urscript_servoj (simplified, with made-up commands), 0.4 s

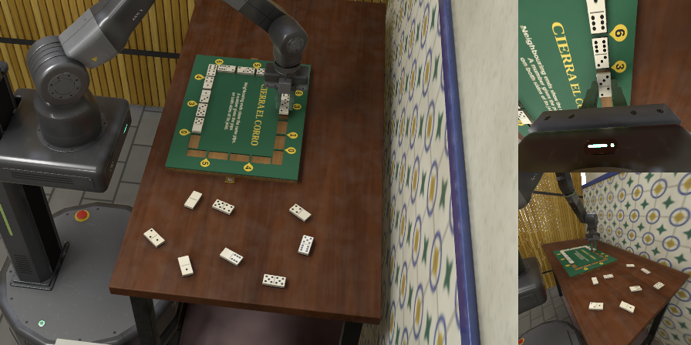R joints -32 58 79 0 43 -58, 557 237 46, 0 0 -100, 100 1 0, 23. Torso joints 480. Base. Camera 659 -1175 1373, -8 66 -75, 99 13 1
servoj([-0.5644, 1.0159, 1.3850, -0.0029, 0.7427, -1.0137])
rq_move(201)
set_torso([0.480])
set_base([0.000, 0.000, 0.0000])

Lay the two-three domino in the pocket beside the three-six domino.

servoj([-0.5621, 1.0177, 1.3893, -0.0029, 0.7367, -1.0154])
rq_move(220)
set_base([0.000, 0.000, 0.0003])
